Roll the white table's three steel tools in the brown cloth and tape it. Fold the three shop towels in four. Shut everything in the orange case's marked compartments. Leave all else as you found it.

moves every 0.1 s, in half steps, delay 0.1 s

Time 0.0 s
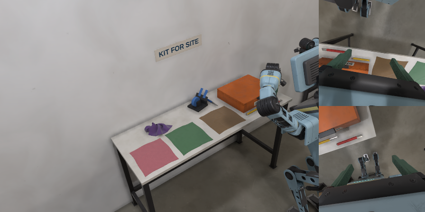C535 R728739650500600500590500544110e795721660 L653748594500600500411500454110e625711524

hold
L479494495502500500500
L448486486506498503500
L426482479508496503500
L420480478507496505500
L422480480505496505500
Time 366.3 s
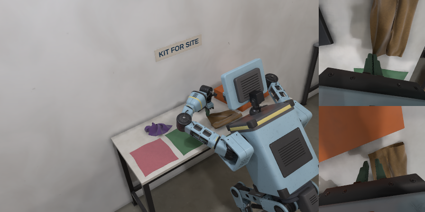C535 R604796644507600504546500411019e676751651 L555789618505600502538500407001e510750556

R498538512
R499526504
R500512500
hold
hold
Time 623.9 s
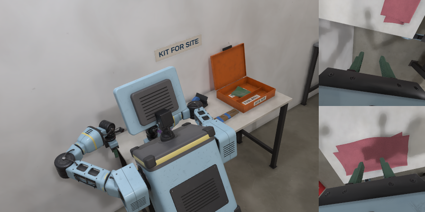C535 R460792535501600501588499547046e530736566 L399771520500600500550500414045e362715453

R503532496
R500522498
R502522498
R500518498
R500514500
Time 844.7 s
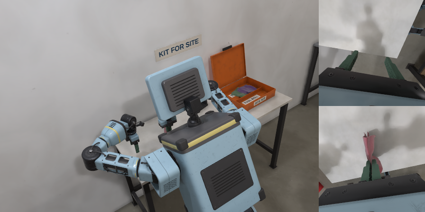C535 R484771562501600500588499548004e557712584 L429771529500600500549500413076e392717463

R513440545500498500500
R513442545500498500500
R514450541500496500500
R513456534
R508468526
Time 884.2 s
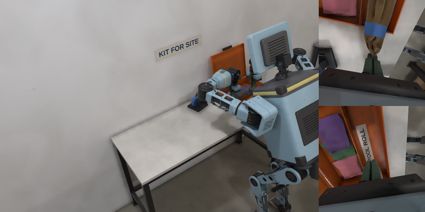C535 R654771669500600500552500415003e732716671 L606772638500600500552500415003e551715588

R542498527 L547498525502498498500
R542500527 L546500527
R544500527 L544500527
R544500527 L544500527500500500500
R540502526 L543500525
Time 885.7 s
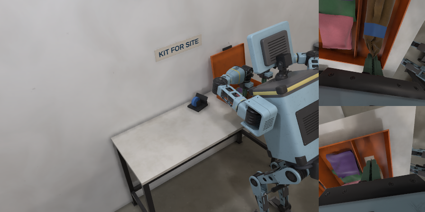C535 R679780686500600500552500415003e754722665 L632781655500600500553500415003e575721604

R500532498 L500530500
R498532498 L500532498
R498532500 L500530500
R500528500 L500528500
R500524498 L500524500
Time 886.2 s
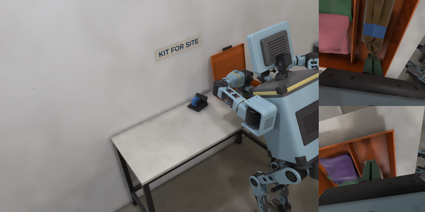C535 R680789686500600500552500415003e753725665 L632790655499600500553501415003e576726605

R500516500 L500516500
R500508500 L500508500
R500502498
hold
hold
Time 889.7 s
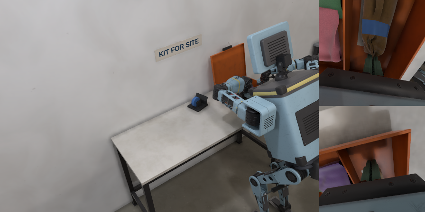C535 R680802686500600500552500415003e753729666 L632802655500600501553501415003e576732605

R500504500500500500511
hold
R500498500
hold
R500500500500500500494
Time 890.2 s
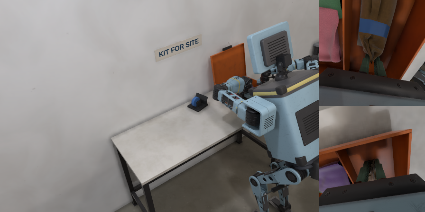C535 R680802686500600500552500415017e753729666 L632802655500600501553501415014e576732605

R500500500500500500493
hold
R500500500500500500509
hold
hold
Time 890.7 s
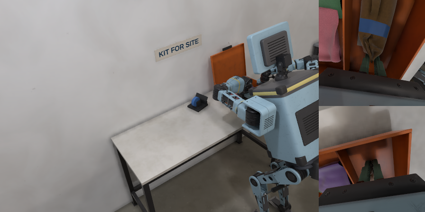C535 R680802686500600500552500415014e753729666 L632802655500600501553501415014e576732605

hold
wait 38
R500500500500500500514 L500500500500500500514
hold
hold
hold
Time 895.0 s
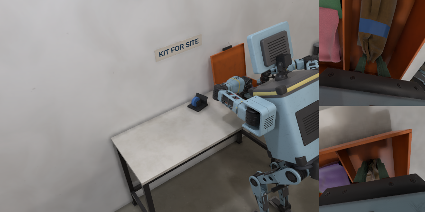C535 R680802686500600500552500415028e753729666 L632802655500600501553501415028e576732605

R500500500500500500514 L500500500500500500514
hold
R500500500500500500515 L500500500500500500514
hold
hold
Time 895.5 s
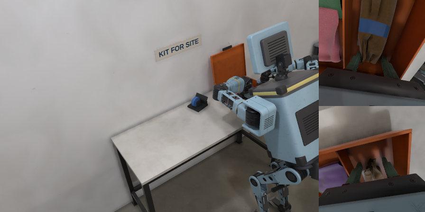C535 R680802686500600500552500415057e753729666 L632802655500600501553501415056e576732605

R504490503 L496492497
R507480505 L491482495
R511472506 L487474492
R511470506 L489472492500500500503
R509460505 L491460495
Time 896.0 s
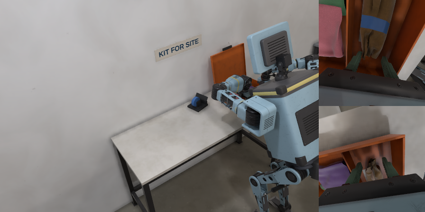C535 R682798687500600500552500415057e754728665 L630798653500600501553501415056e574730604

R505446505 L494446497
R504436503 L496436497
R502434502 L496436497
R502434500 L496434497
R502436500e500472498 L496436497
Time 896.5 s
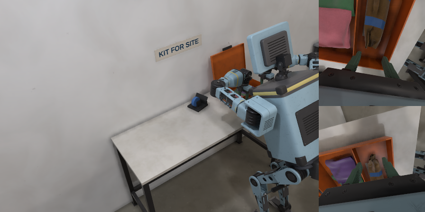C535 R683780688500600500552500415057e757722664 L628781652500600501553501415059e571721602

R502456500 L498454500
R502480500
hold
R500502502
L500500500
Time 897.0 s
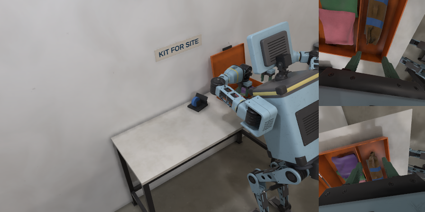C535 R684774688500600500552500415057e757720663 L628775652500600501553501415059e571718602

B500502500
B500505500
B500510500
B499515500
B499520500
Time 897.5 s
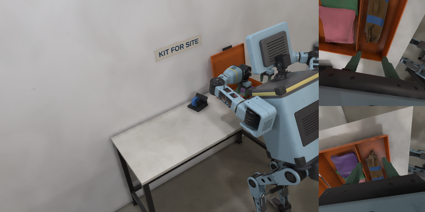C535 R681775687500600500552500415057e755720662 L626775651500600501553501415059e569718601

R498498498 B499524500
B499527499
B499530499
B499533500
B499535500
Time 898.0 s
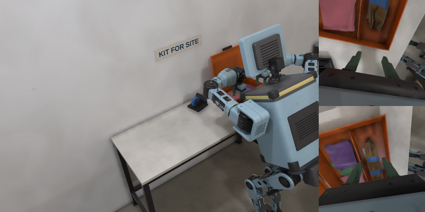C535 R668774678500600500552500415057e741720654 L612775643500600501553501415059e555718592

B499537499
B499538499
B499538500
B499537500
B499536500
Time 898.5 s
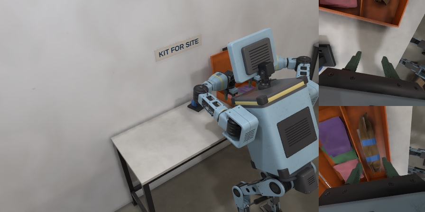C535 R652774669500600500552500415057e727720645 L596775633500600501553501415059e541718584

B499534499
B499531499
B499528500
L502500500 B499525500
B499522500
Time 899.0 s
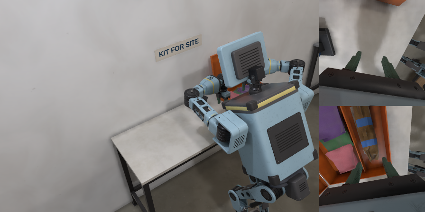C535 R638774660500600500552500414057e712720636 L582775625500600501552501415059e526718575

B499518500
B500513500
B500508500
hold
hold
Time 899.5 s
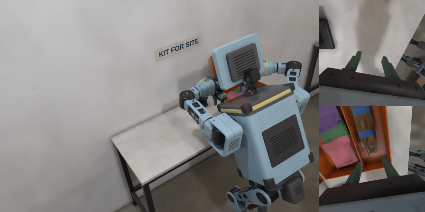C535 R631774657500600500552500414057e704720631 L575775621500600501552501415059e518718571

hold
R495470530507500505500
R491442561517500511497
R491428573521500511500
R491428573521500511500
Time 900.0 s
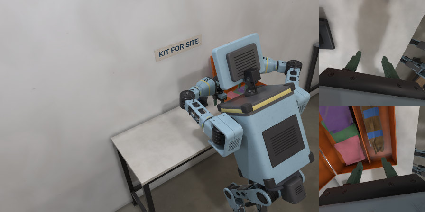C535 R630764667494599510551511415054e704717632 L576775621500600501552501415059e518718571

R491430573521500511500
R491430573521500511497
R489428573520498513500e488478502
R489428573520498513500e486474502
R491428573521500511500
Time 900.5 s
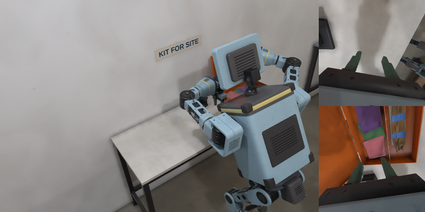C535 R627745686483595527550532419051e700712632 L576775621500600501552501415059e518718571

R491428573521500511497
R491428573520500513500
R491428573520500513500
R491426573521500511500
R489426573523500512496
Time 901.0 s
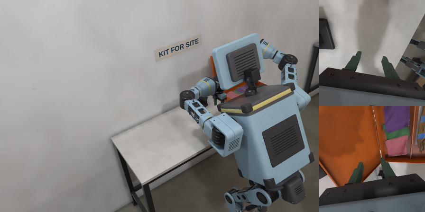C535 R625726706473586543545551427048e692706634 L576775621500600501552501415059e518718571

R489426571523500512500
R491428569521500511500
R492434566519500511500
R492444555517500511500
R494460540511500508500
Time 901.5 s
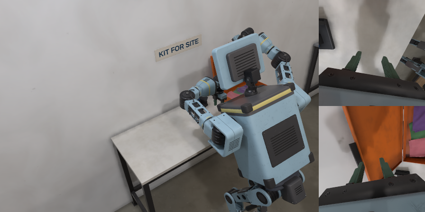C535 R622709722465575555540566436044e683702636 L576775621500600501552501415059e518718571

R498474524508500503500
R498488512
R499496504
hold
hold
R490516523
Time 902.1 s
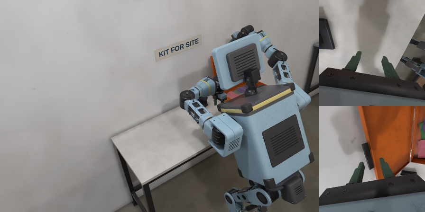C535 R622704727463572559538569439044e677700636 L576775621500600501552501415059e518718571

R479532543
R477538543
R483530530
R492520515
R495516505
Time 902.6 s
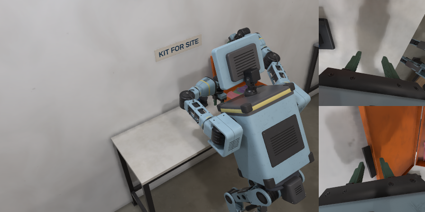C535 R617711735463572559539569439044e665701637 L576775621500600501552501415059e518718571

R502510498
R507504491498500500497
R513498480494500497500
R517494470489500494500
R522492465485500492500
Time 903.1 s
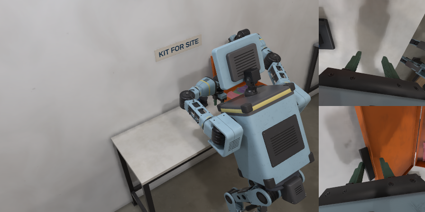C535 R619713734464573558539568438044e669702637 L576775621500600501552501415059e518718571

R522490463483500489500
R524492463481500489496
R521492467483500489500
R518496472487500492497
R514496478491500493500
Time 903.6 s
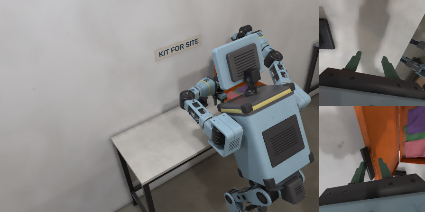C535 R624710724471584546544555429037e670698636 L576775621500600501552501415059e518718571

R508498489495500495500
R501498496
hold
hold
R502498500498500500496
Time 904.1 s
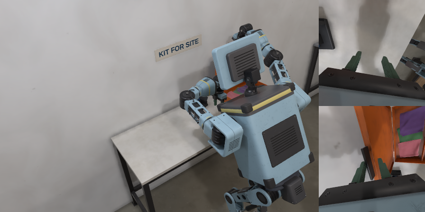C535 R626710721474587542546550427035e670697635 L576775621500600501552501415059e518718571

R502498498
R501496494498500500496
R505498493498500500496
R508498489
R510500485500500500496
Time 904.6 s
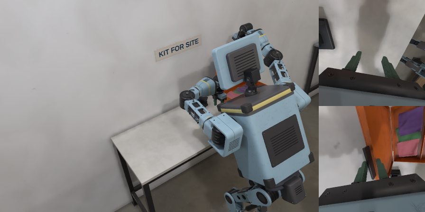C535 R627709720474587541546549426027e669696635 L576775621500600501552501415059e518718571

R513500482
R514500478500500500496
R514500478502500500500
R514500478e544504493
R518502472504500503500e556504488
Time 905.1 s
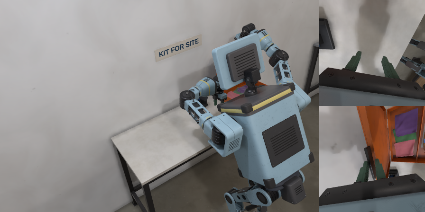C535 R630709715474587542546550426019e682698634 L576775621500600501552501415059e518718571

R524506461503500505500e569514486
R530512452505500505500
R532514446506500503500
R535520443506500503500
R538524439507500505497
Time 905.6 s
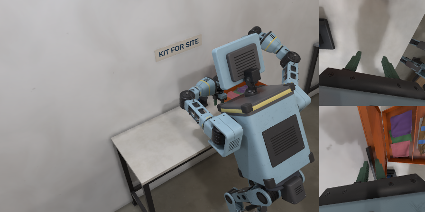C535 R637711705472584546545554429019e698703631 L576775621500600501552501415059e518718571

R538530439509498507500
R537534441509498507500
R537538441507500505500
R535540445507500505500
R532544446509500505500
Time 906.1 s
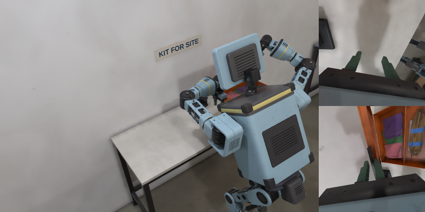C535 R648721687467578553541562434016e723715617 L576775621500600501552501415059e518718571

R532548448509500505503
R532552450507500505500
R529554454505500505504
R527558458506500503500
R524560459506500503504
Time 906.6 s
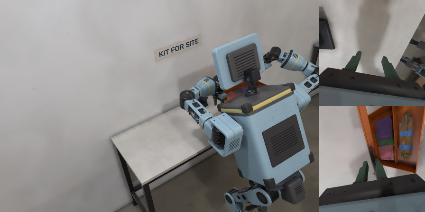C535 R656735673463572558538569438021e737725601 L576775621500600501552501415059e518718571

R524564463
R521564467502498502505e527528443 Le502500500
R519568470
R516566476502500500505
R513568480
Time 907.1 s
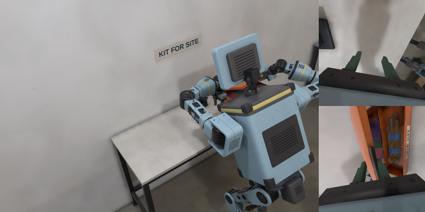C535 R662750664462570560537571440031e744731588 L576775621500600501552501415059e518718571

R511564483500500500505
R508560487
R505552493500500500504e505512481
R503546494e502510490
R503540496
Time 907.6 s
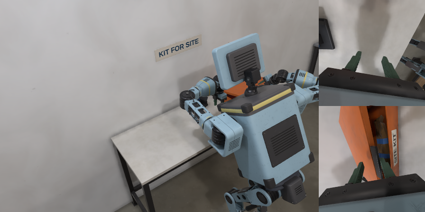C535 R665769660462570560537571440047e746733579 L576775621500600501552501415059e518718571

R502536498
R500526500
R500514502
hold
hold
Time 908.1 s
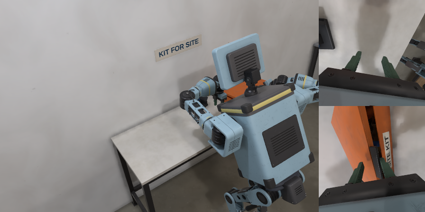C535 R665776659462570560537571440047e747733579 L576775621500600501552501415059e518718571

hold
R497504504
R497512506
R497514506
R497512506
R497510506
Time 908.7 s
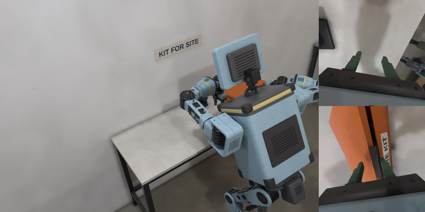C535 R665779659462571560537571440047e747733579 L576775621500600501552501415059e518718571

R497508506
R497506506
R497506506502500500503
R497504506
R497504506502500500503
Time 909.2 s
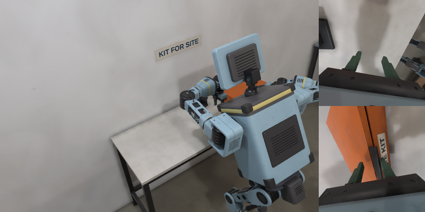C535 R665782659462571560538571440051e746733579 L576775621500600501552501415059e518718571

R497500508
R497502506
R497504504
R497508504
R500510502
